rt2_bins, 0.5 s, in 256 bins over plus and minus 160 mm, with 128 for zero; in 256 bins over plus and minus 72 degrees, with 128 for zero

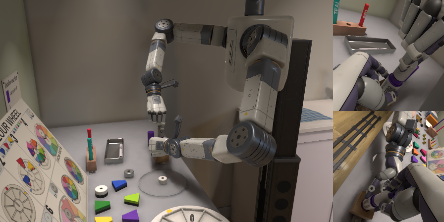R 408 5 146, -1 0 -100, -22 98 0, 10, tips 15 29 124, 15 64 125, 7 44 63, -10 43 56, -22 41 51. L 407 9 76, -13 -89 -44, -99 15 0, 12, tips 15 -30 123, 15 -68 125, 7 -45 63, -11 -43 56, -22 -42 51. Camera 386 1118 568, 0 -95 -30, -100 0 0

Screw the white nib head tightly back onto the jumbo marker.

0 128 128 128 128 128 113 255 128 128 128 128 128 128 128 128 128 128 128 128 128 128 128 128 128 128 128 128 128 255 128 128 128 128 128 128 128 128 128 128 128 128 128 128 128
